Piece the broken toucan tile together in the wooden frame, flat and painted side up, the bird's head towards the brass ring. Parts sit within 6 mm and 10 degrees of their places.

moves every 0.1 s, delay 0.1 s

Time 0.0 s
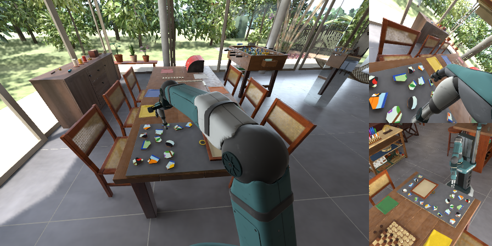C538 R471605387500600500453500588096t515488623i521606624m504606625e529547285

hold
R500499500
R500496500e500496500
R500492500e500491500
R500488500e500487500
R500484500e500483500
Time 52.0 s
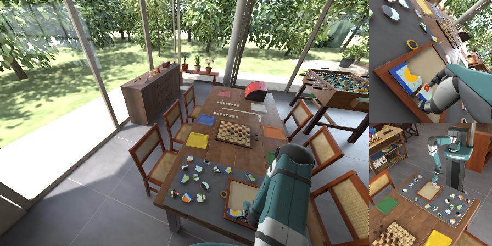C538 R592734324513598485530510595028t516517624i515573625m506545563e590592319

R500506502
R500508501
R500508500t499508499i501492499
R500507500t500503500i501497500
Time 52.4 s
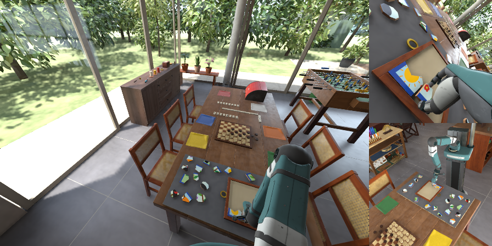C538 R592736325512598485531511595028t516517624i515573625m506545563e590594319

R500504500t500499500i500501500
Rt501497500i500503500
Rt501495500i500505500
Rt500492500i500509500m500499505
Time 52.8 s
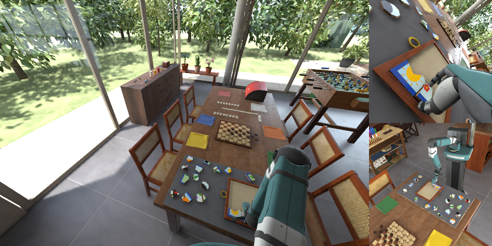C538 R592738325512598485531511595031t515515625i515576626m506545563e590597320

R502499499t500496500i500507500m500500506
R508498494497502501500m500500506
R514498488495504502500t500501500m500500506
R512498484494503502500m500499505
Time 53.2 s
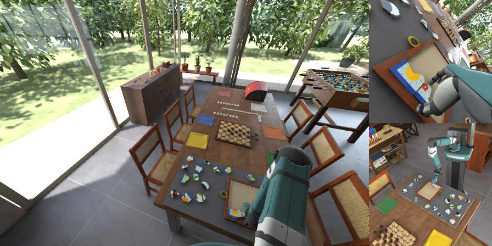C538 R594738324512598483532512594040t516509625i515584626m506545569e592596319

R505498483494501502500
R498499488496500502500
R496499494498499501500m500500501
R496500498
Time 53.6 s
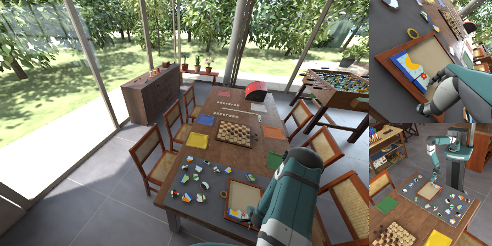C538 R596737318508597476534520592039t516510625i515584626m506544574e595593315

R496500499500499500500
hold
hold
hold
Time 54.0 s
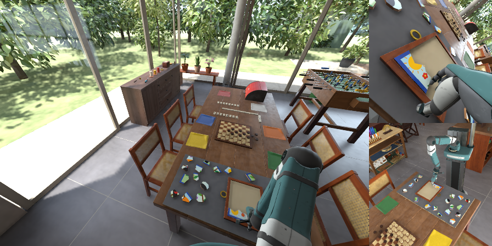C538 R594737317509597475532521592039t516510625i515584626m506544574e594593316

R502491500
R502482502t500494500i500506500
R493483510501497500500
R482489520502493500500
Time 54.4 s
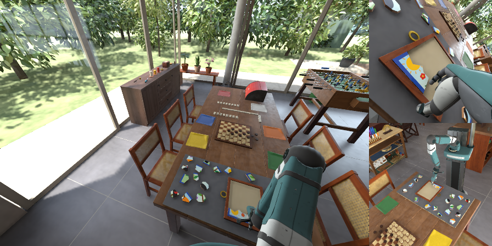C538 R595733317509597475532521592041t515509625i515585626m506544574e594589314

R469495532503489500500
R460498541504487501500
R455500545504486501500
R454500546504487501500
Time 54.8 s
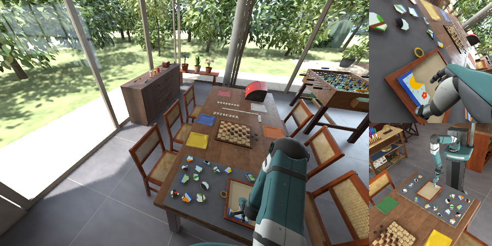C538 R584730329512597481519517597048t516504625i515590626m506544574e581586321

R453500547505488502500
R453500547505489502500
R453500546504490502500
R453500546504491503500
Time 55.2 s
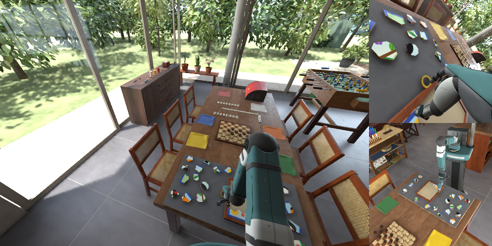C538 R566730349512599489501511599048t516504625i515590626m506544574e563587327

R454500546504492503500
R454500546505493503500
R455499546505494503500
R455499545504495504500
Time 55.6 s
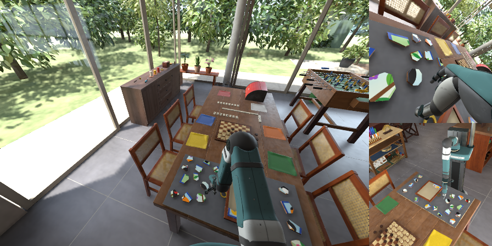C538 R547731369510599496488506599048t516504625i515590626m506544574e549589330

R457499543503496504500
R461501538503497503500
R470503530503497503500
R479506521
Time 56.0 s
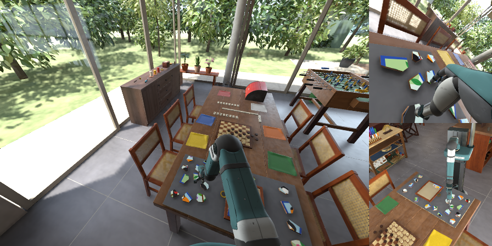C538 R529731387505600500482501598048t516504625i515590626m506544574e538594331

R489504511
hold
R499500500501500500500
hold
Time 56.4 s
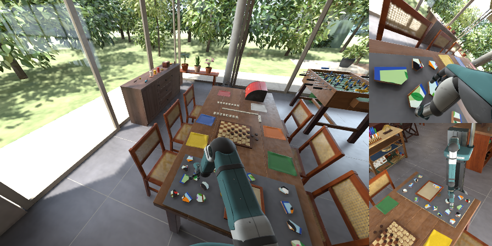C538 R523732393504600502481499598048t516504625i515590626m506544574e536598332

hold
R501509500
R501517501
R501519501
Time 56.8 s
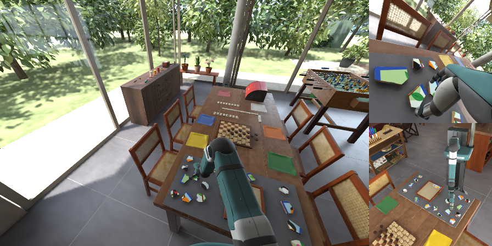C538 R523734393504600502480498598048t516504625i515590626m506544574e535599333

R500515501t500503500i500496500
R500511499i500497500m500500499
R500507499t500504500i500497500m500499500
Rt500504500i500496500m500500501
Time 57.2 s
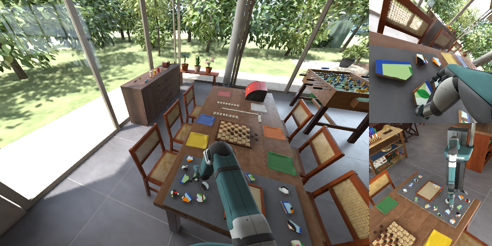C538 R523740393504600502480498598045t516506625i515587626m506544574e535605334

R500501500m500500501
Rt500503500i500496500
Rt500503500i500496500
Rt499500500i500499500
Rt500504500i500496500m500500498
Rt501509499i501492499m500500497
